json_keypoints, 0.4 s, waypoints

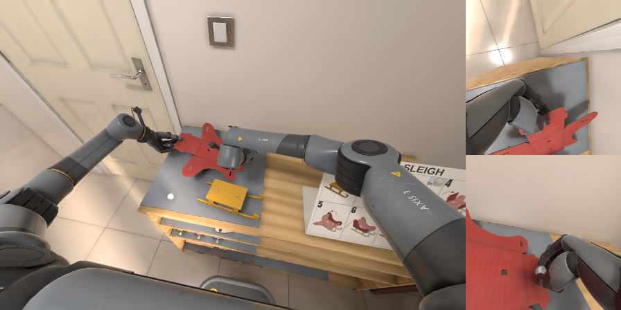R 613 58 39, 22 11 -97, 80 -59 12, 13, tips 16 32 124, 25 62 124, 6 62 125, -14 43 56. L 624 335 96, 45 -85 -26, 0 -29 96, 0, tips 17 -39 122, 24 -52 124, 6 -52 124, -13 -40 62. Base. Head 10 50. Camera 126 13 649, 63 11 -77, 17 -99 0
{"right": {"points": [586.5, 44.8, 155.2, 600.1, 68.1, 37.1, 626.8, 48.6, 41.0], "thumb": [16.5, 32.1, 123.6], "index": [24.9, 62.1, 124.2], "middle": [5.6, 61.7, 124.7], "ring": [-13.6, 43.2, 56.1]}, "left": {"points": [569.6, 437.2, 127.0, 624.0, 332.0, 105.5, 623.9, 337.8, 86.4], "thumb": [16.6, -38.9, 122.4], "index": [23.9, -51.8, 124.4], "middle": [5.6, -52.0, 123.5], "ring": [-13.2, -40.3, 62.4]}, "base": [0.0, 0.0, 0.000], "head": [0.173, 0.874]}

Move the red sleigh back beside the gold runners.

{"right": {"points": [586.1, 37.9, 191.9, 605.0, 57.2, 74.6, 621.0, 45.5, 76.9], "thumb": [18.1, 47.4, 118.9], "index": [24.9, 55.2, 121.9], "middle": [5.6, 52.9, 120.6], "ring": [-13.4, 43.3, 56.1]}, "left": {"points": [570.0, 437.7, 127.2, 624.3, 332.4, 105.8, 624.3, 338.2, 86.6], "thumb": [22.8, -73.8, 102.4], "index": [21.9, -30.3, 113.7], "middle": [5.6, -35.3, 113.2], "ring": [-13.2, -40.3, 58.8]}, "head": [0.172, 0.871]}
